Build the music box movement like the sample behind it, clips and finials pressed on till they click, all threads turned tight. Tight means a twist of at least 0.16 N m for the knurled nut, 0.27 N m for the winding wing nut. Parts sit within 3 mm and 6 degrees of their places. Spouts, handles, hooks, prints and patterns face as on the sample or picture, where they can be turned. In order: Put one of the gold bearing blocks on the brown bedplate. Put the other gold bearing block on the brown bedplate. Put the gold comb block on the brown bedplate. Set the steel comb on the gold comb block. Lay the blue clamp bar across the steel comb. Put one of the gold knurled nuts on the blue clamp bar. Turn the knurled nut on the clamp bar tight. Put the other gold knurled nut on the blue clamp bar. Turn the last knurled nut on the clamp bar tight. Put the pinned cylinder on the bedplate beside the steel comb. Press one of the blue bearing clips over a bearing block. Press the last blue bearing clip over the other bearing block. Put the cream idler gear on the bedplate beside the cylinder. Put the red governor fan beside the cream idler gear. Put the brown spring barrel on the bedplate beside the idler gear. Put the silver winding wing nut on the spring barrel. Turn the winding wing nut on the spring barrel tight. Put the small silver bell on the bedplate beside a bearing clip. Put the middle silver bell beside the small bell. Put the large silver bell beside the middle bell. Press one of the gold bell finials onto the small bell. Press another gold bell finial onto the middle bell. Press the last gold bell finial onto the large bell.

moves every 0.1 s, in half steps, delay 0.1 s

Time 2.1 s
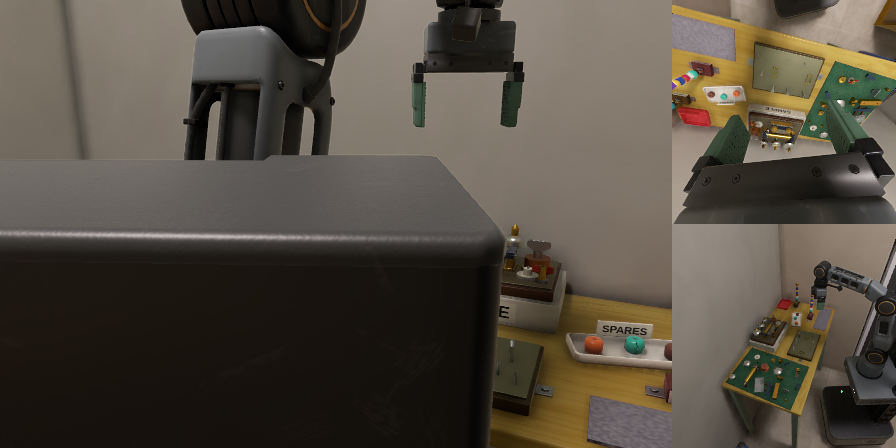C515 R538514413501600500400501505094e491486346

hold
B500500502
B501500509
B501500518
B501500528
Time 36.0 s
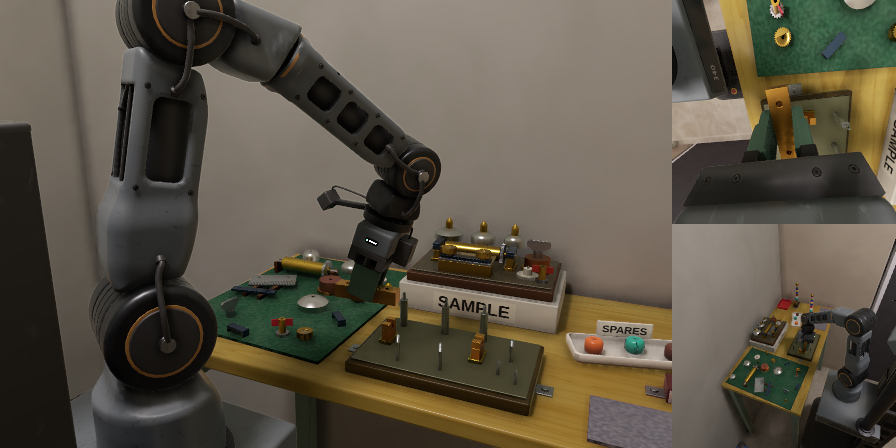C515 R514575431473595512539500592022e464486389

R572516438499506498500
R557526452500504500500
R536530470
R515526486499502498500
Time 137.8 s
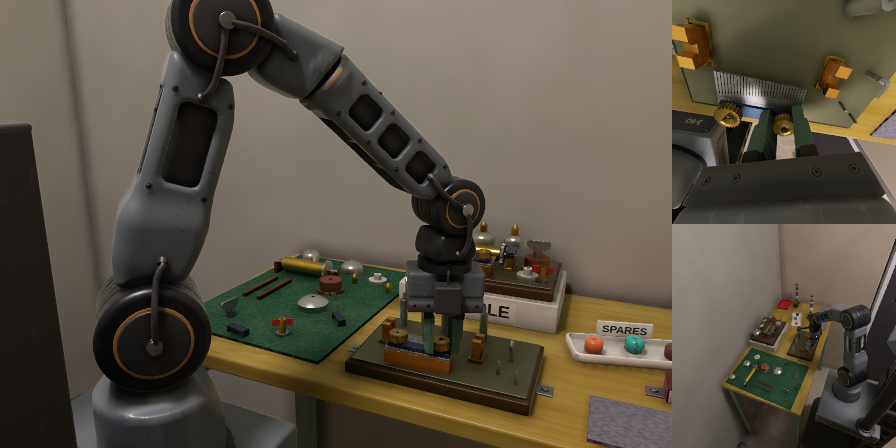C515 R535588416501600501597500477022e472488391

R502500496499606498500
R502498496500598500500
R501498497500562500500
R500500500498524501500
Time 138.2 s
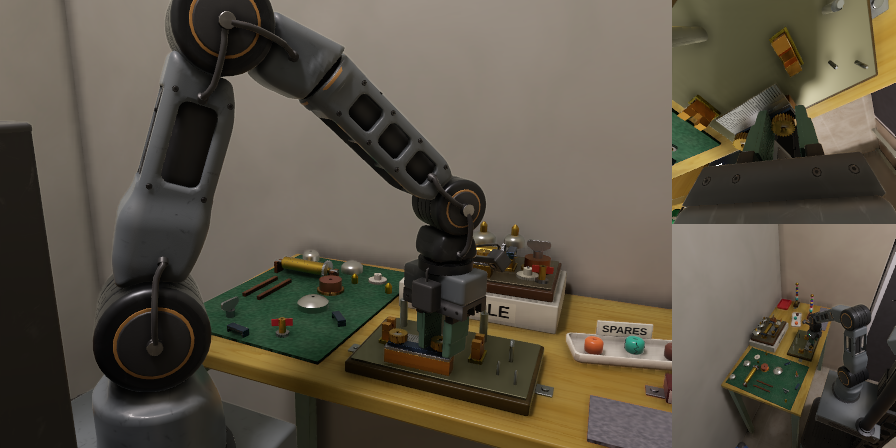C515 R536587415501600501557500418032e472488391

hold
hold
hold
hold
R500500500500456500500
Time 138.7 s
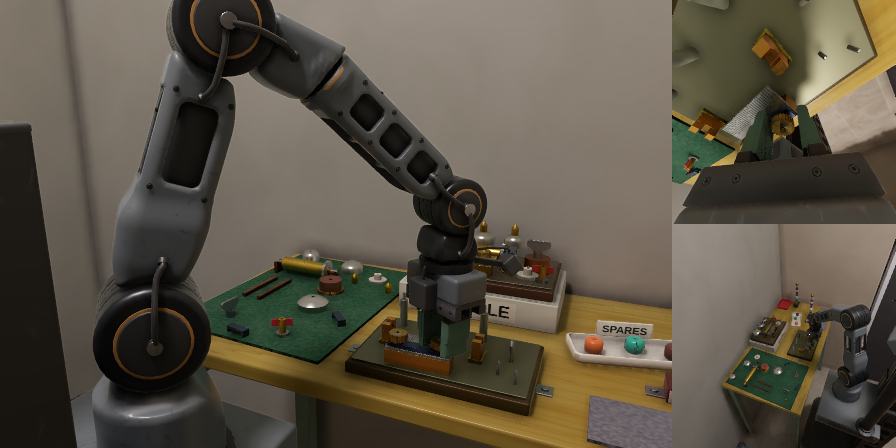C515 R536588415500600500554500416032e472488391

R500500500500412500500
R500500500500396500500
R500500500500396500500
R500500500500394500500
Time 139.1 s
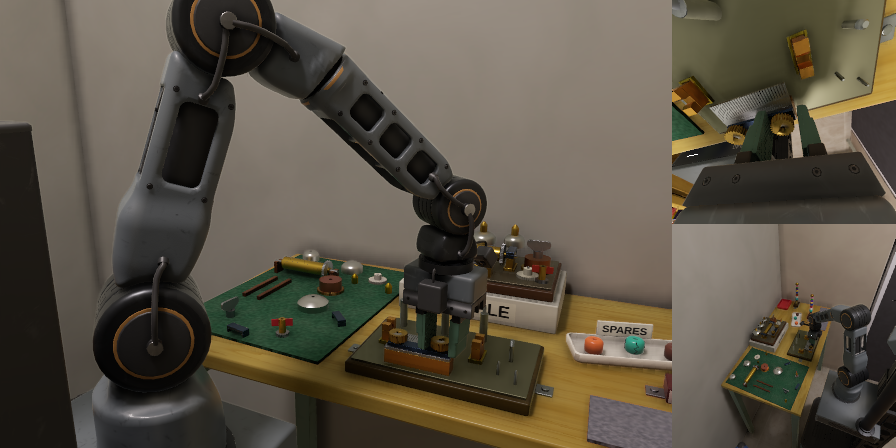C515 R536588415501600500592499462032e472488391

R500500500500394500500
R500500500500394500500
R500500500500396500500
R500500500500394500500
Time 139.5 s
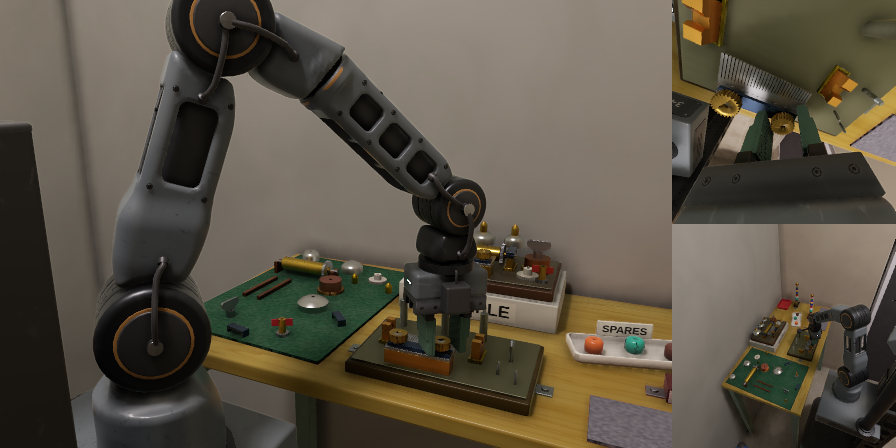C515 R536588415501600500592499538032e472488391

R500500500500394500500
R500500500500394500500
R500500500500396500500
R500500500500396500500
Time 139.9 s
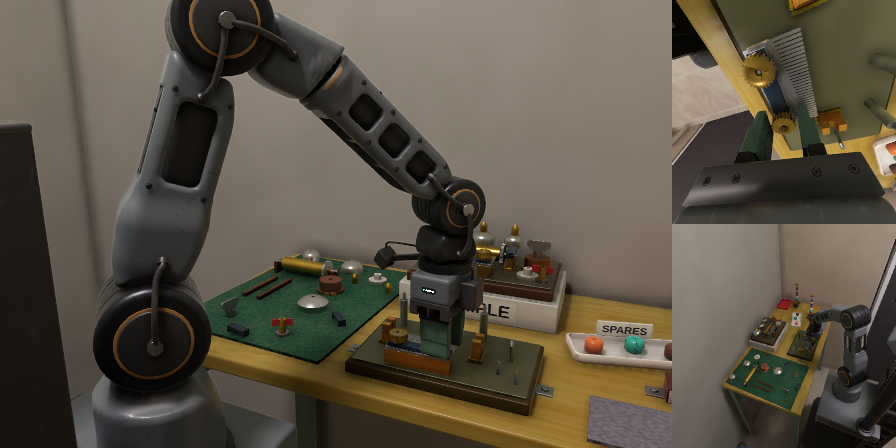C515 R536588415501600500538499592032e472488391

R500500500498394501500
R500500500498394501500
R500500500500394500500
R500500500500394500500
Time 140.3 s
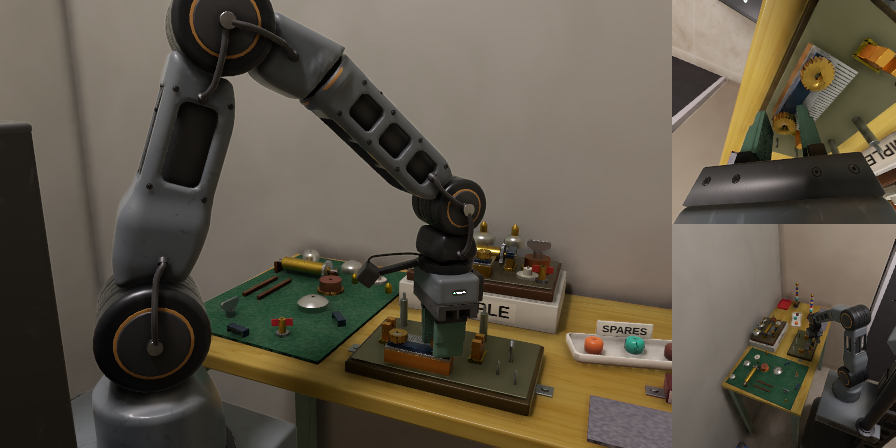C515 R536588415501600500462501592032e472488391

R500500500500394500500
R501500502500394500500
R500500500500396500500
R500500500500394500500
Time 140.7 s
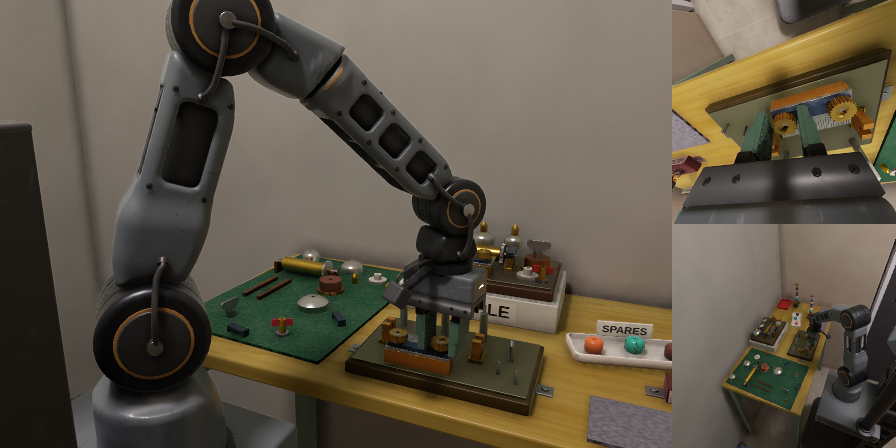C515 R536588416501600500408501538032e472488391

R500500500500394500500
R500500500500394500500
R500500500500394500500
R500500500499394498500
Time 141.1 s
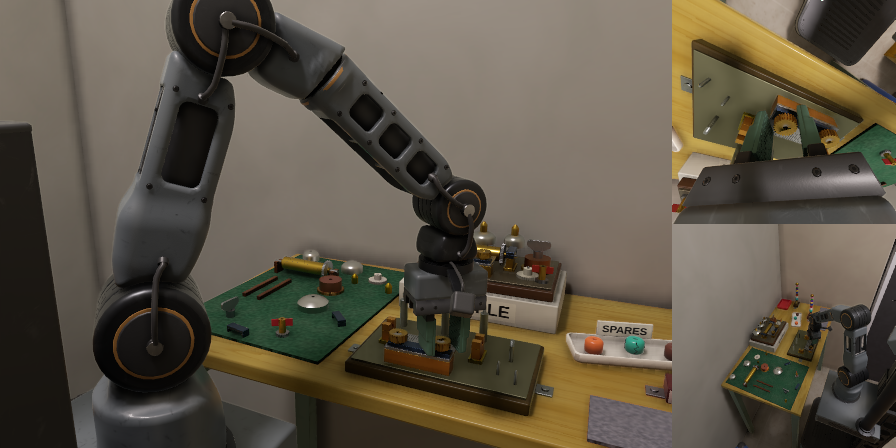C515 R536588416501600500408501461032e472488391

R500500500499394498500
R500498500498394501500
R500498500498396501484
R500500500500396500500
